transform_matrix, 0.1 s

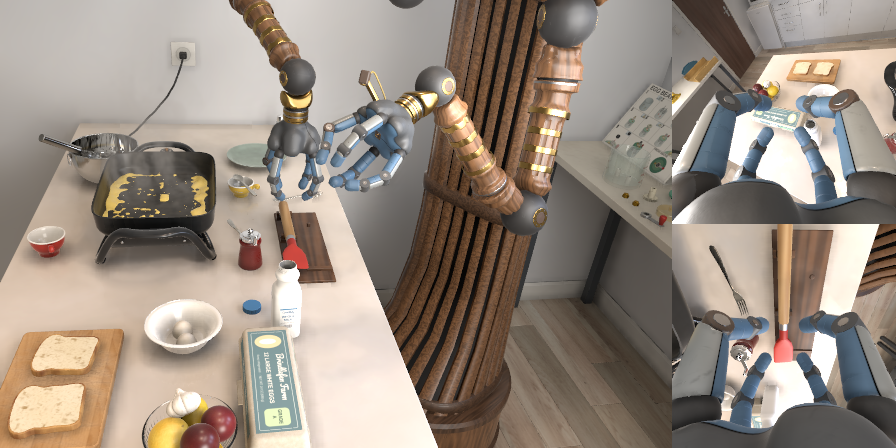R 563 -126 166, 0 0 -100, -23 97 0, 65, tips 0 -42 179, 42 0 179, 0 42 179, -42 0 179. L 712 181 372, 90 -1 -43, 17 -91 38, 55, tips 0 37 179, 37 0 179, 0 -37 179, -36 0 179. Base. Camera 1450 920 844, -62 -61 -49, -73 68 8
right matrix: -0.974 -0.226 0.004 0.563 -0.226 0.974 -0.004 -0.126 -0.003 -0.005 -1.000 0.166; gripper: 0.065; thumb: 0.000 -0.042 0.179; index: 0.042 0.000 0.179; middle: 0.000 0.042 0.179; ring: -0.042 0.000 0.179
left matrix: 0.398 0.170 0.902 0.712 0.414 -0.910 -0.011 0.181 0.819 0.378 -0.433 0.372; gripper: 0.055; thumb: 0.000 0.037 0.179; index: 0.037 0.000 0.179; middle: 0.000 -0.037 0.179; ring: -0.036 0.000 0.179
base: 0.000 0.000 0.000

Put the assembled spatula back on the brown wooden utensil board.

done
